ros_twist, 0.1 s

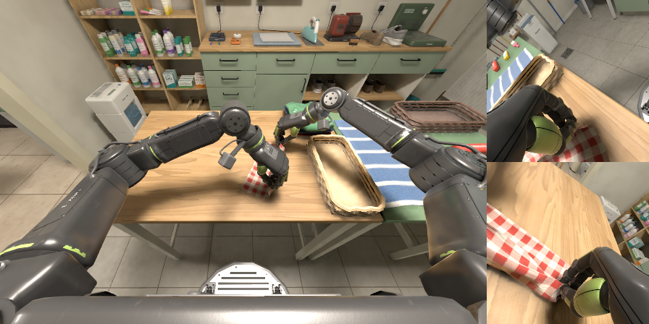R 566 -156 39, -1 7 -100, 34 94 6, 0, tips 17 49 120, 22 60 126, 4 53 123, -13 52 122, -27 54 109. L 360 -78 70, 1 0 -100, 31 95 0, 0, tips 17 -49 120, 22 -61 126, 4 -56 124, -13 -53 122, -28 -54 109. Base. Head 0 50. Camera 100 -1 478, 64 0 -77, 0 -100 0

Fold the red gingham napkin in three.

right_twist: {linear: {x: -0.001, y: 0.005, z: -0.010}, angular: {x: 0.08, y: -0.02, z: -0.01}}
right_gripper: {position: 0.000}
right_thumb: {thumb_x: 0.000, thumb_y: 0.000, thumb_z: 0.000}
right_index: {index_x: 0.000, index_y: 0.000, index_z: 0.000}
right_middle: {middle_x: 0.000, middle_y: 0.000, middle_z: 0.000}
right_ring: {ring_x: 0.000, ring_y: 0.000, ring_z: 0.000}
right_little: {little_x: 0.000, little_y: 0.000, little_z: 0.000}
left_twist: {linear: {x: 0.003, y: 0.013, z: -0.017}, angular: {x: -0.07, y: 0.01, z: 0.00}}
left_gripper: {position: 0.000}
left_thumb: {thumb_x: 0.000, thumb_y: 0.000, thumb_z: 0.000}
left_index: {index_x: 0.000, index_y: 0.000, index_z: 0.000}
left_middle: {middle_x: 0.000, middle_y: 0.000, middle_z: 0.000}
left_ring: {ring_x: 0.000, ring_y: 0.000, ring_z: 0.000}
left_little: {little_x: 0.000, little_y: 0.000, little_z: 0.000}
cmd_vel: {linear: {x: 0.000, y: 0.000}, angular: {z: 0.00}}
head: {pan: 0.00, tilt: 0.00}
